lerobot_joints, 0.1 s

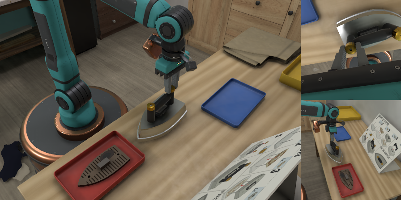R joints -13 -6 110 0 75 -168, 579 123 119, 0 0 -100, 3 -100 0, 24. Camera 1006 -390 668, -53 51 -68, 70 71 -1
{"j1.pos": -13.4, "j2.pos": -5.6, "j3.pos": 109.9, "j4.pos": -0.2, "j5.pos": 75.4, "j6.pos": -168.1, "grip.pos": 22}

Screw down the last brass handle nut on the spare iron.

{"j1.pos": -13.3, "j2.pos": -5.7, "j3.pos": 109.9, "j4.pos": -0.1, "j5.pos": 75.4, "j6.pos": -167.2, "grip.pos": 11}
